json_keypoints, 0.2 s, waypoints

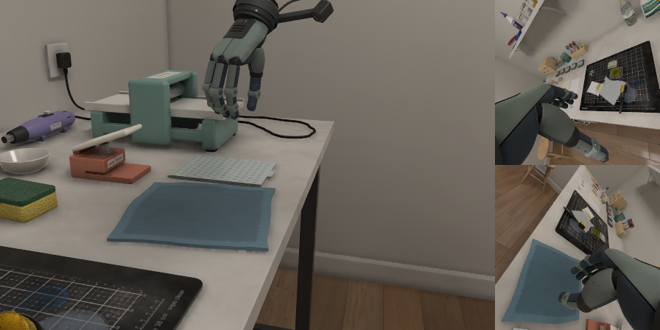R 438 -349 146, -4 -2 -100, 91 41 -4, 33, tips 12 17 104, 18 62 105, 3 62 105, -11 62 102. L 558 -70 370, 0 0 -100, -100 0 0, 81, tips 13 10 103, 18 -89 104, 3 -89 105, -11 -90 102. Camera 747 209 275, -47 -82 -32, -87 49 1
{"right": {"points": [442.3, -346.5, 265.7, 414.0, -359.6, 146.9, 461.9, -337.8, 144.8], "thumb": [12.5, 16.8, 104.3], "index": [17.7, 61.9, 105.5], "middle": [3.4, 62.1, 105.4], "ring": [-10.6, 62.3, 102.3]}, "left": {"points": [558.2, -70.3, 490.2, 507.7, -69.9, 370.3, 608.3, -69.9, 370.1], "thumb": [12.6, 10.3, 103.3], "index": [17.8, -89.0, 104.3], "middle": [3.4, -89.5, 105.3], "ring": [-10.6, -90.1, 102.1]}}

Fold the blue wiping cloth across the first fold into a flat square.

{"right": {"points": [440.2, -331.8, 251.8, 410.0, -340.0, 133.0, 461.0, -326.3, 130.9], "thumb": [12.6, 16.6, 104.3], "index": [17.6, 62.0, 105.4], "middle": [3.4, 62.2, 105.3]}, "left": {"points": [558.1, -69.9, 490.4, 507.7, -69.7, 370.4, 608.3, -69.7, 370.4]}}
